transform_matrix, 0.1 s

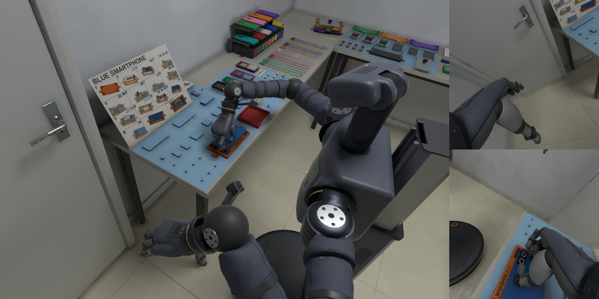R 451 -141 36, -20 5 -98, 17 99 2, 24, tips 17 20 106, 17 74 107, 7 44 74, -10 41 65, -22 39 59. L 365 405 219, 0 0 -100, -100 0 0, 96, tips 15 12 123, 21 -106 124, 4 -106 125, -13 -107 122, -28 -104 102. Base. Camera 203 635 800, 23 -68 -69, -93 -37 7
right matrix: -0.965 0.165 -0.202 0.451 0.158 0.986 0.050 -0.141 0.207 0.016 -0.978 0.036; gripper: 0.024; thumb: 0.017 0.020 0.106; index: 0.017 0.074 0.107; middle: 0.007 0.044 0.074; ring: -0.010 0.041 0.065; little: -0.022 0.039 0.059
left matrix: 0.001 -1.000 -0.001 0.365 -1.000 -0.001 0.000 0.405 0.000 0.001 -1.000 0.219; gripper: 0.096; thumb: 0.015 0.012 0.123; index: 0.021 -0.106 0.124; middle: 0.004 -0.106 0.125; ring: -0.013 -0.107 0.122; little: -0.028 -0.104 0.102
base: 0.000 0.000 0.000

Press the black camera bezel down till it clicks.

right matrix: -0.976 0.164 -0.146 0.452 0.161 0.986 0.037 -0.141 0.150 0.013 -0.989 0.036; gripper: 0.012; thumb: 0.017 0.028 0.104; index: 0.018 0.066 0.104; middle: 0.007 0.044 0.073; ring: -0.010 0.040 0.065; little: -0.022 0.039 0.058
